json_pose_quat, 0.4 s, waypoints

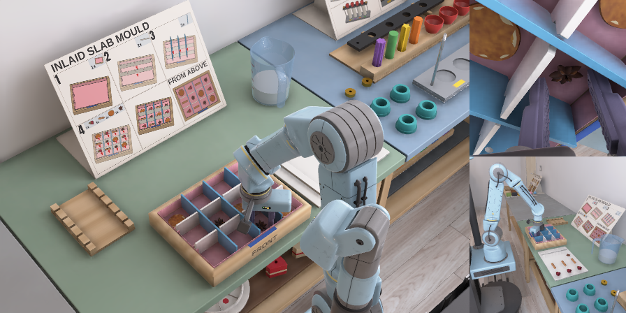R 369 -36 819, 0 0 -100, -70 -71 0, 31. Base. Camera -341 642 2014, 53 -46 -71, -65 -76 0
{"arm": {"position": [0.369, -0.036, 0.819], "rotation": [0.000, 0.926, -0.378, 0.002], "gripper": 0.031}, "base": [0.000, 0.000, 0.000]}

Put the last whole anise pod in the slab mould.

{"arm": {"position": [0.385, -0.063, 0.869], "rotation": [0.002, 0.923, -0.384, 0.000], "gripper": 0.032}, "base": [0.000, -0.001, 0.000]}
